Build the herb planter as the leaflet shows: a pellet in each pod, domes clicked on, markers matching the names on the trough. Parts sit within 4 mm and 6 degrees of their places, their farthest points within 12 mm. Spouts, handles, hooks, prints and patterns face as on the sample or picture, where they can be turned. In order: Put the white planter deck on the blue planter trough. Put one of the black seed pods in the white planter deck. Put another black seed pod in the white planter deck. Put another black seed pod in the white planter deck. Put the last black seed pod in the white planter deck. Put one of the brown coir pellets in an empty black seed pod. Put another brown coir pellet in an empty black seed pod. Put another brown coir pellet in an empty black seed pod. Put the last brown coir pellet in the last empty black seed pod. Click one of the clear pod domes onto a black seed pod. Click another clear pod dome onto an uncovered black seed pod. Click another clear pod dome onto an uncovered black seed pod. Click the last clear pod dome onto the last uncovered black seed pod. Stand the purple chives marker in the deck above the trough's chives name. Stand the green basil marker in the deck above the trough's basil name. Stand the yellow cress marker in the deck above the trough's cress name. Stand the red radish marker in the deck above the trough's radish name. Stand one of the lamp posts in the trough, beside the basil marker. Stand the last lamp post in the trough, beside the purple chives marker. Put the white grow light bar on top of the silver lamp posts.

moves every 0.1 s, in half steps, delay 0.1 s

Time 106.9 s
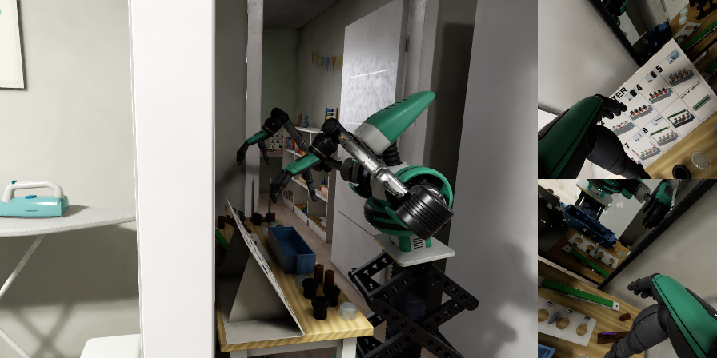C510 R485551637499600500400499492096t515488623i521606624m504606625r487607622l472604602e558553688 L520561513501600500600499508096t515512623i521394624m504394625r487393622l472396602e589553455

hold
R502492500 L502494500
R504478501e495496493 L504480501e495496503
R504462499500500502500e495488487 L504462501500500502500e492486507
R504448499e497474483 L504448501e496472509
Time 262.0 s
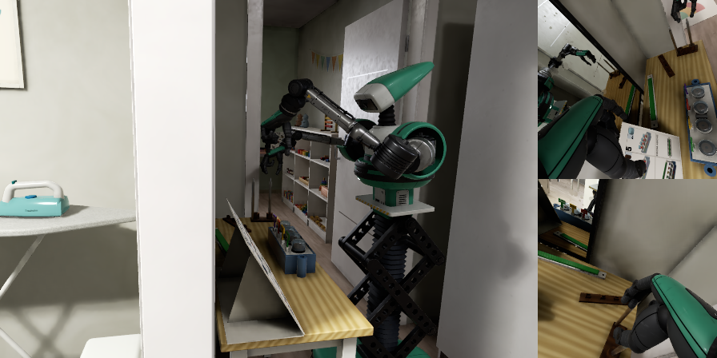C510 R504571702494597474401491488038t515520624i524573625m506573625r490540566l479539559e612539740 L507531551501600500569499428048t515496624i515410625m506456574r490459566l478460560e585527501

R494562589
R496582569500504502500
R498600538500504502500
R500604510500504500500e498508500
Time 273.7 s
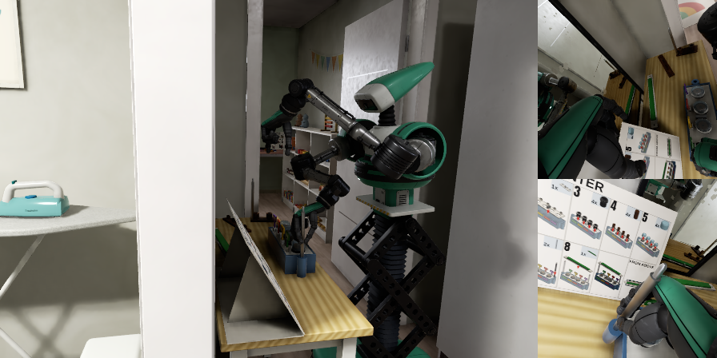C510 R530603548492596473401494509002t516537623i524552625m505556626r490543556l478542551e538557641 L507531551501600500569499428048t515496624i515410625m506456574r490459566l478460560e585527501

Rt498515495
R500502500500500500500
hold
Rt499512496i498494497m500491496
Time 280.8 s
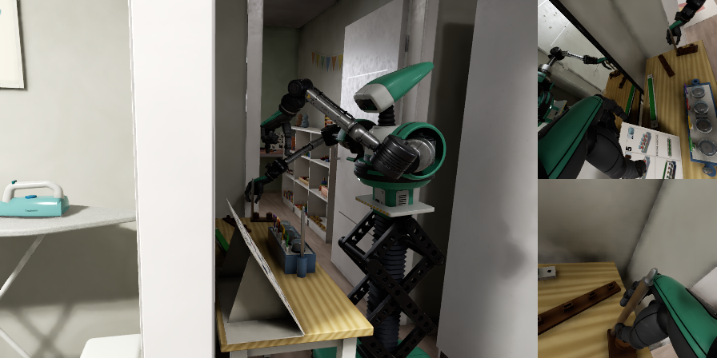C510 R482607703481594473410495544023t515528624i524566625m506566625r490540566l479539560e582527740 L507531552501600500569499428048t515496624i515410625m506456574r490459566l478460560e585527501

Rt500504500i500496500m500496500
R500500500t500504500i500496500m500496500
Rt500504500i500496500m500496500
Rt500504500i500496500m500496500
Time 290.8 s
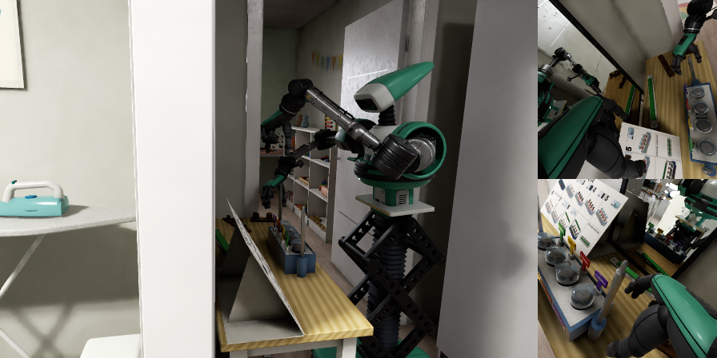C510 R509596643510596473424490436092t515493624i524601625m507600625r490541564l478540558e572533737 L507531552501600500569499428048t515496624i515410625m506456574r490459566l478460560e585527501

Rl501500501
hold
Rl500499501
R498500498t500505501i500497501m500498500
R478498489504504501500t500510501i500492501m500493500
R452498478508510502500t500513500i500489500m500489499
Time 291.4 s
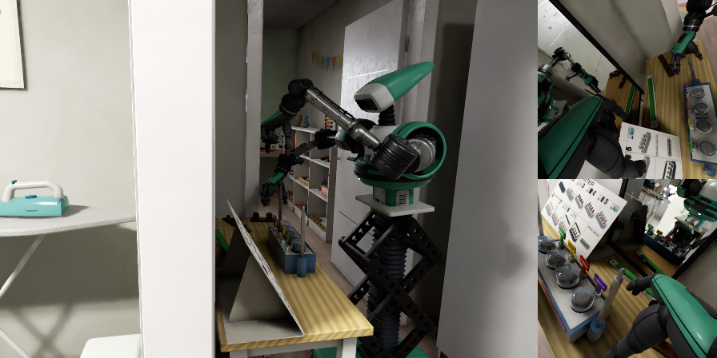C510 R508595642510596474423491437091t515494625i524600626m507601626r490541566l478539560e571533736 L507531552501600500569499428048t515496624i515410625m506456574r490459566l478460560e585527501

R428510464510514502500t500511500i500491500m500489500e434534464
R415526458512516502500t500510500i500492499m500488500e421536449
R409536456514516503500t500505500i500490500m500489500
R409540456514516503500t500506500m500495500
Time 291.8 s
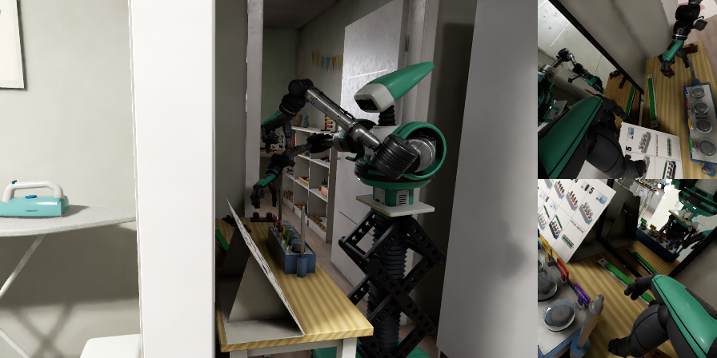C510 R493598635507598479418494443068t515506625i524590626m507588626r490541566l478539560e556541727 L507531552501600500569499428048t515496624i515410625m506456574r490459566l478460560e585527501

R413544459513518505500i500496500m500496500
R413546459515518505500
R414550460515518505500t500510499i500496499m500493499r500500499l501501498
R414552460513516505500t500502500i500499500m500499500r500500501l501500500e447528411
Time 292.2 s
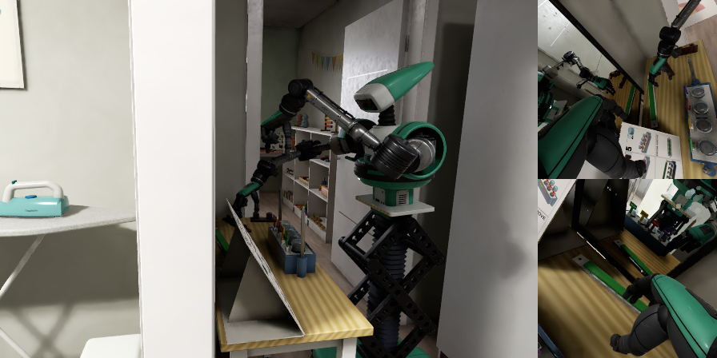C510 R475607627504599488412498453058t515511625i524583626m507583625r490541566l478539560e543549710 L507531552501600500569499428048t515496624i515410625m506456574r490459566l478460560e585527501

R416556460513516505500t501510499i500494500m500495499r500500499l500501499e452524406
R422558463513516505500t500496500i500501500m500503500r500500501l500500501
R441556471511514504500
R459548481509512504500
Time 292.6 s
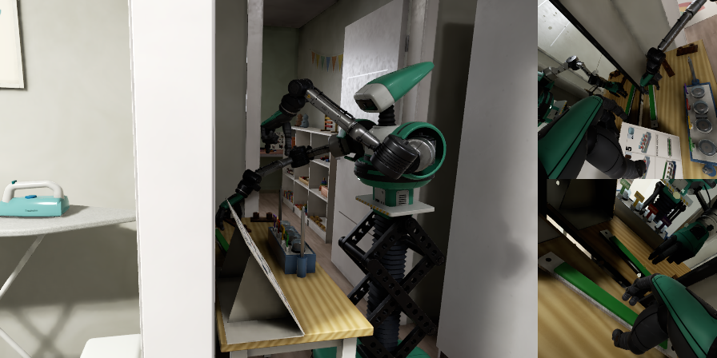C510 R457620619501600498407500464052t515514624i524581625m507581625r490541566l479539559e535554692 L507531551501600500569499428048t515496624i515410625m506456574r490459566l478460560e585527501

R479530492
hold
R500502502
hold
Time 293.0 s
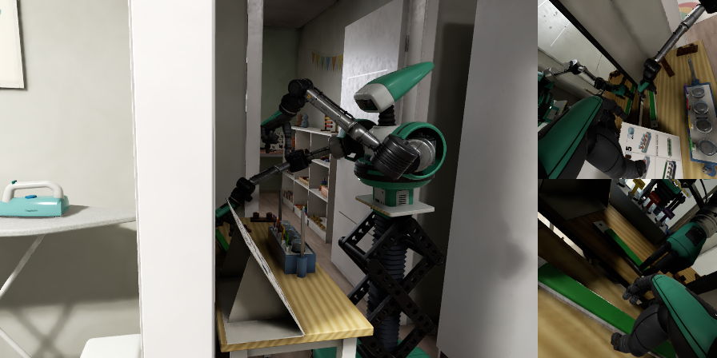C510 R454624618500600500406500467055t515512624i524582625m507583625r490541566l479539559e534556687 L507531551501600500569499428048t515496624i515410625m506456574r490459566l478460560e585527501

R500504500
R500518498500500502500
R502534498502502502500
R502536500
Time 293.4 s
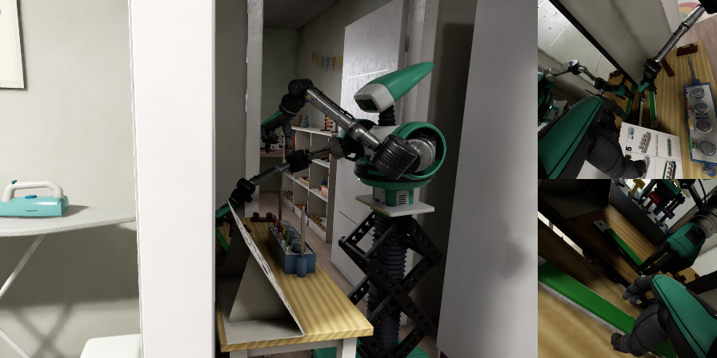C510 R454626617499600500406499467055t515512624i524582625m507583625r490541566l479539559e534557686 L507531551501600500569499428048t515496624i515410625m506456574r490459566l478460560e585527501

R500526502
R500514500
hold
hold
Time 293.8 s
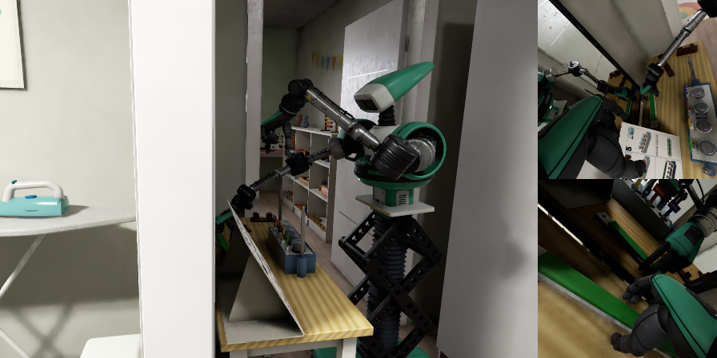C510 R454631617499600500405499468055t515512624i524582625m507583625r490541566l479539559e535559684 L507531551501600500569499428048t515496624i515410625m506456574r490459566l478460560e585527501

hold
Rt500506500i500494500m500495500
Rt500512500i500489500m500489500
Rt500513500i500488500m500488500
Rt500511500i500488500m500488500
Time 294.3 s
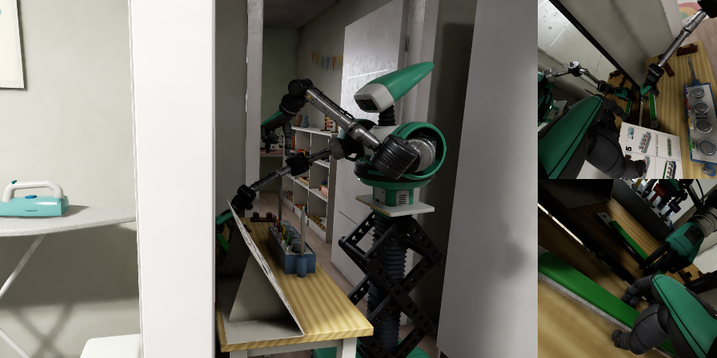C510 R454631617499600500405499468037t515521624i524573625m507574625r490541566l479539559e535559684 L507531551501600500569499428048t515496624i515410625m506456574r490459566l478460560e585527501

Rt500499500i500501500m500499500
Rt501504499i500499499m500500499r500500499l500500499
Rt501512497i499497499m499498498r500500497l500500497
Rt501516496i499493498m499495498l501500497
Rr500500497
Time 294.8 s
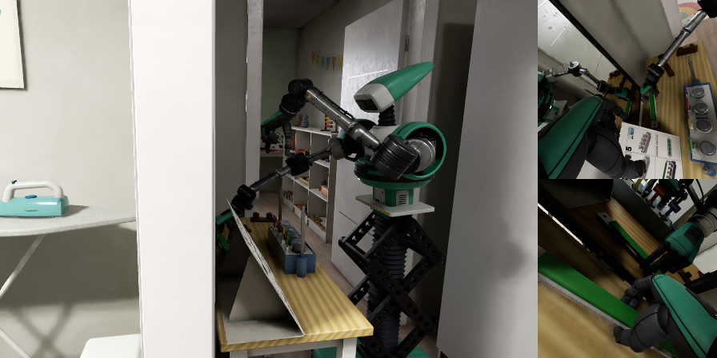C510 R454631617499600500405499468034t515523624i523572625m506572625r490541563l479539557e535559684 L507531551501600500569499428048t515496624i515410625m506456574r490459566l478460560e585527501

Rt501515497i499490498m500492498r500500497l501501498
Rl501501498
Rm500492498r500500497l500500498
Rr500500497l500500498
R502482500
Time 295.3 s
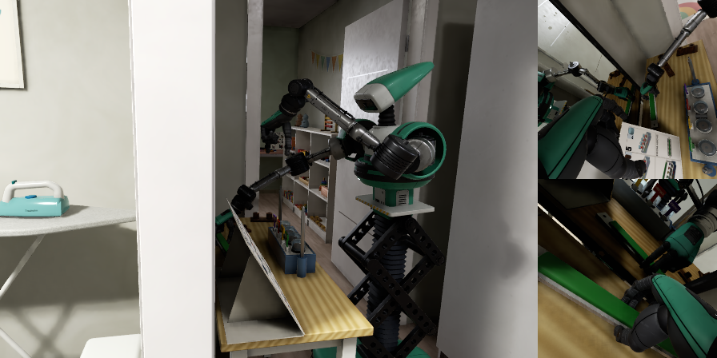C510 R454631617499600500405499468033t515523624i523571625m506571625r490540560l479540554e535559684 L507531551501600500569499428048t515496624i515410625m506456574r490459566l478460560e585527501

R506454501r500501497l500501498
R517426506498502500500e498468540
R541408511500504500500e503462556
R559404512500504500500t501516496i499492498r500501498l500501499e508464561
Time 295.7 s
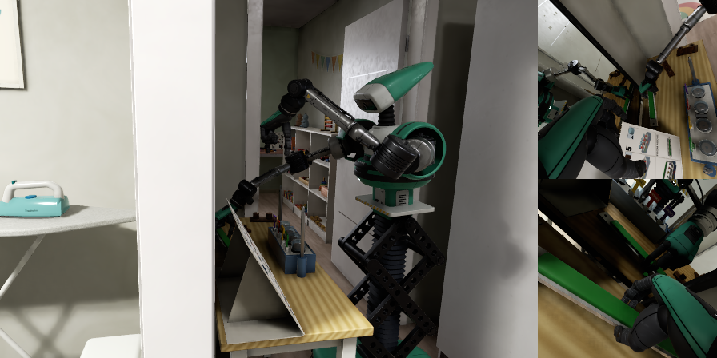C510 R457621618499600500405499469033t515523624i523571625m506571625r490541557l479541552e535554692 L507531551501600500569499428048t515496624i515410625m506456574r490459566l478460560e585527501

R570406508500504500500e512468558
R576416506500506498500e512470550
R580418500500506498500e510472539
R581420494500504498500e508474530
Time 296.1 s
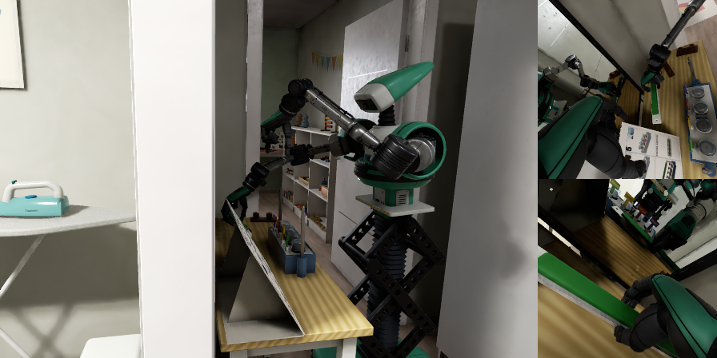C510 R471603620498600500404499472033t515523624i523571625m506571625r490542556l478541551e537548703 L507531552501600500569499428048t515496624i515410625m506456574r490459566l478460560e585527501

R584422489500504498500e504476519
R586424481500504498500e498478508
R585426475500506498500e493480496
R582430468502506500500e485482483
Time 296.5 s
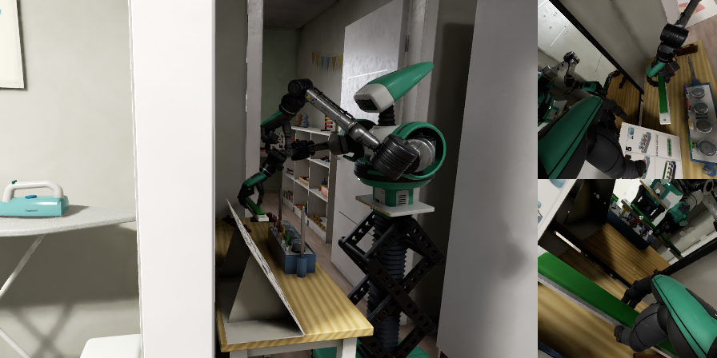C510 R491586617499600500403499476033t514523624i523571625m506571625r490542556l478541551e538543705 L507531552501600500569499428048t515496624i515410625m506456574r490459566l478460560e585527501

R582432460e480484469
R582436452500504498500e473482452
R579438445500506498500
R577444436
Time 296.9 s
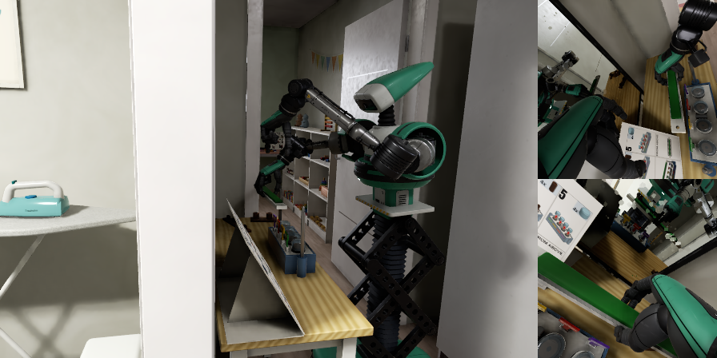C510 R505575609499600500402499479033t514523624i523571625m506571625r490542556l478541551e533540697 L507531552501600500569499428048t515496624i515410625m506456574r490459566l478460560e585527501

R572448427502504500500
R562462429502504500500e472466410
R548482438500504500500e481456426
R529494459e491460453
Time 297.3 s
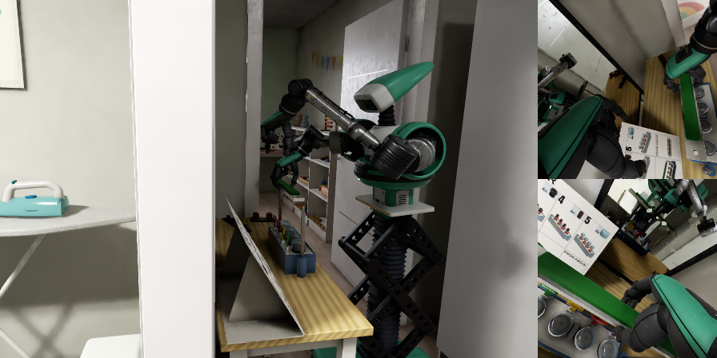C510 R520567593498600501402498483033t514523624i523571625m506571625r490542556l478541551e527534680 L507531551501600500569499428048t515496624i515410625m506456574r490459566l478460560e585527501

R514498482500502498500e496474479
R503496496e499482496
Re500494502
hold
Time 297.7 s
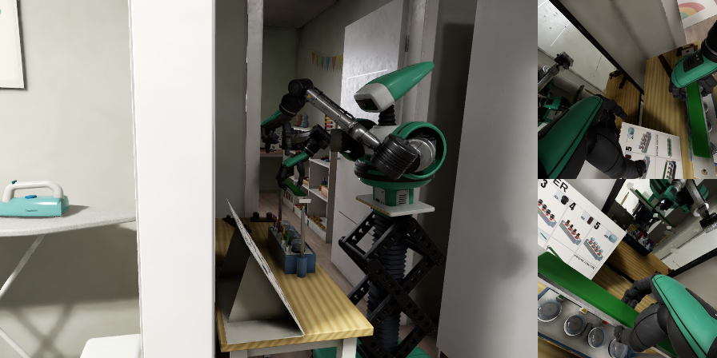C510 R522567591499600502401499483033t515523624i523571625m506571625r490542556l478541551e527530677 L507531552501600500569499428048t515496624i515410625m506456574r490459566l478460560e585527501

hold
hold
R500498500498498502500
R500500500497498504500
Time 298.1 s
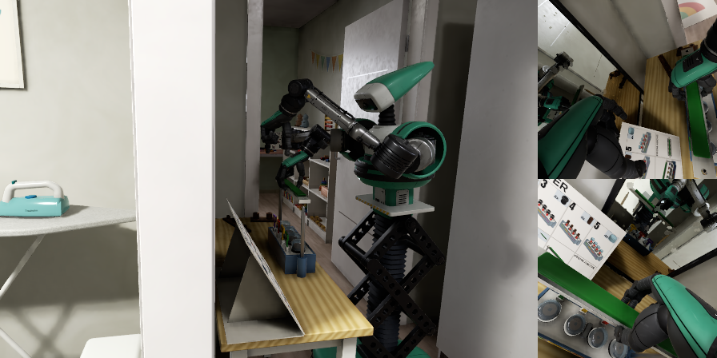C510 R522567591499600501401499483033t515523624i523571625m506571625r490542556l478541551e527531677 L507531551501600500569499428048t515496624i515410625m506456574r490459566l478460560e585527501

R500510500497498504500
R502520500
R502526500
R502524500
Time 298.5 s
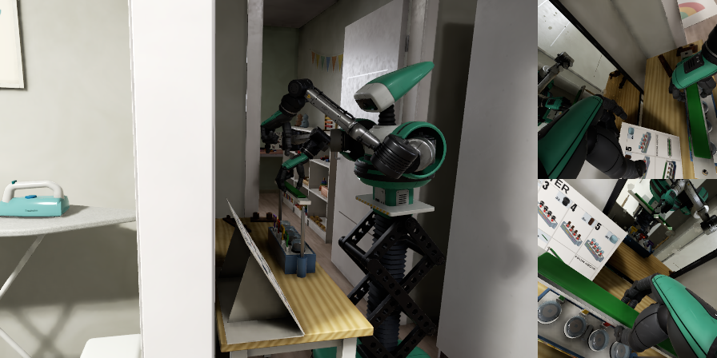C510 R521570591497600500402497482033t515523624i523571625m506571625r490542556l478541551e527533678 L507531551501600500569499428048t515496624i515410625m506456574r490459566l478460560e585527501

hold
R502508500
R500508500
hold
hold
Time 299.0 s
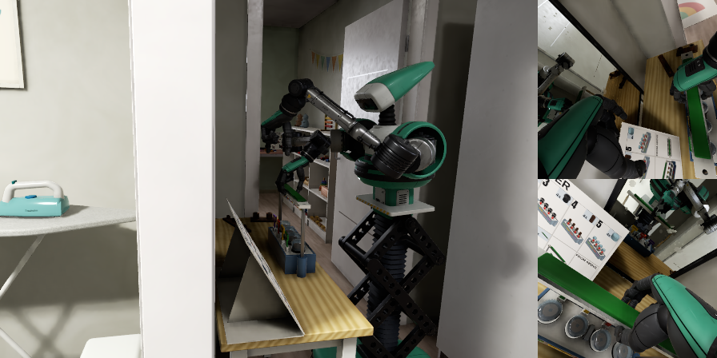C510 R521571591497600499402497482033t514523624i523571625m506571624r490542556l478541551e527533678 L507531552501600500569499428048t515496624i515410625m506456574r490459566l478460560e585527501

R502500500
R502496500
R504494501
R506494501
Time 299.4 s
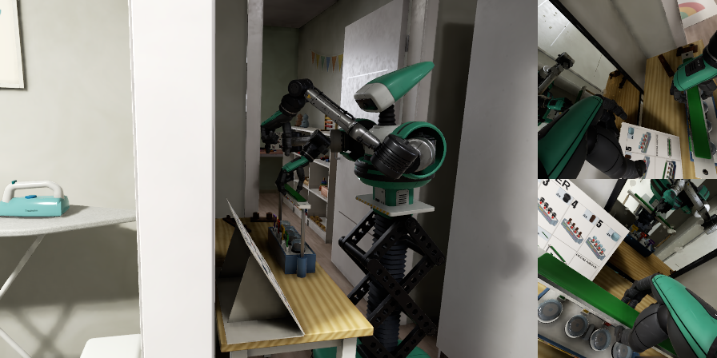C510 R522571591497600500402497482033t515523624i523571625m506571625r490542556l478541551e527533678 L507531551501600500569499428048t515496624i515410625m506456574r490459566l478460560e585527501

hold
hold
hold
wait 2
R498496500
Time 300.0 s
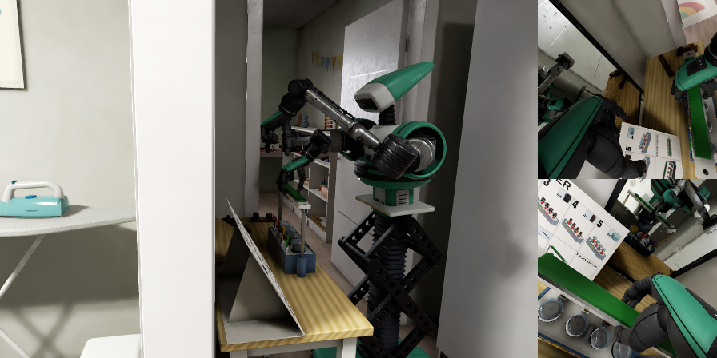C510 R522571591497600500402497482033t515523624i523571625m506571625r490542556l478541551e527533678 L507531551501600500569499428048t515496624i515410625m506456574r490459566l478460560e585527501

R498500500
R500502500
R502506500
R500506500
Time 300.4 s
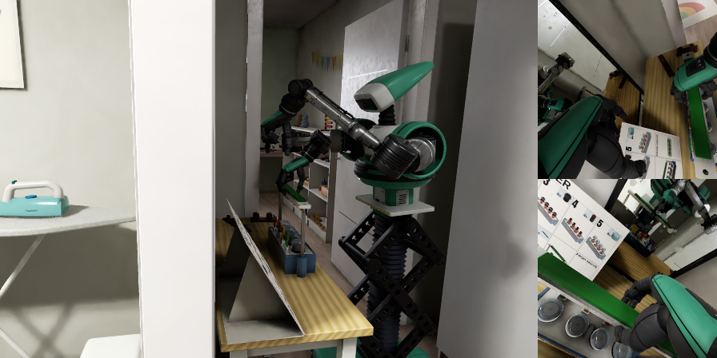C510 R522572591497600500402497482033t515523624i523571625m506571625r490542556l478541551e527533678 L507531551501600500569499428048t515496624i515410625m506456574r490459566l478460560e585527501

R500504500
hold
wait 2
R502500500500500498500t502525493i499488498m500489497r499501500
R502504500501500496500t503532489i499484496m499486495
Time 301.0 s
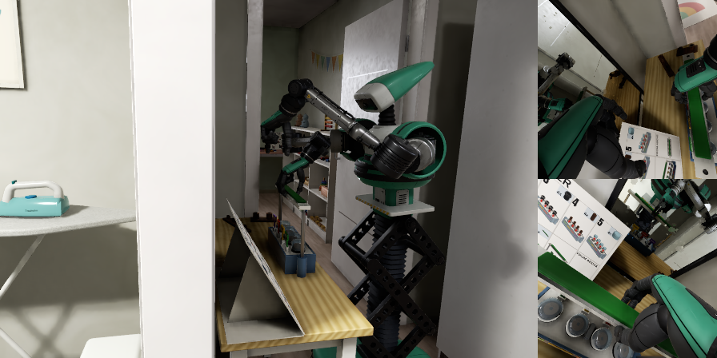C510 R522573591497600500402497482033t515523624i523571625m506571625r490542556l478541551e527534678 L507531551501600500569499428048t515496624i515410625m506456574r490459566l478460560e585527501

R502508502501500496500m499485495
R502510502t503533488i498482495m499484494
R504512503
R504516501l500500499e500500500
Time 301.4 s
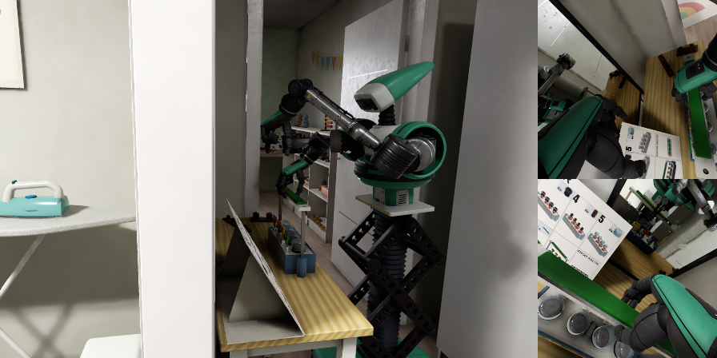C510 R522574591499600500402499482032t514524624i523571625m506571625r489543556l478542551e527535679 L507531552501600500569499428048t515496624i515410625m506456574r490459566l478460560e585527501

R504520499
R502526500
R502534500
R502538502
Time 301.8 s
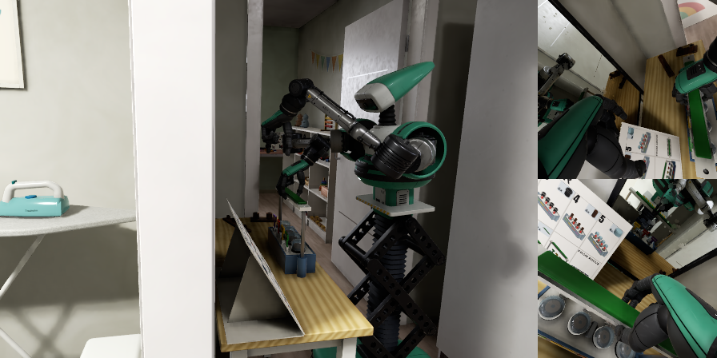C510 R522576591498600499402498482032t514524624i523570625m506571624r489543556l478542551e527535679 L508531552501600500569499428048t515496624i515410625m506456574r490459566l478460560e585527501

R500532502
R502530502
R502520502
R502510502
